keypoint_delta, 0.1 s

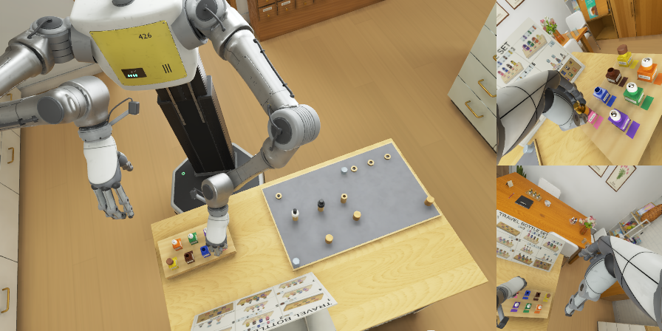R -375 706 369, 0 100 0, 5 0 -100, 104, tips 9 -10 133, 25 112 135, 7 113 135, -11 113 131. L -255 1165 382, 0 100 0, 14 0 99, 17, tips 16 -33 134, 26 -67 135, 7 -66 135, -11 -44 64. Base. Camera 1253, -11 86 50, 99 13 0

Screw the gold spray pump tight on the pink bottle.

R500500500501500500501500500 L501501499506500482489500521t501485496i499508497m500506497r500500498 B500500500
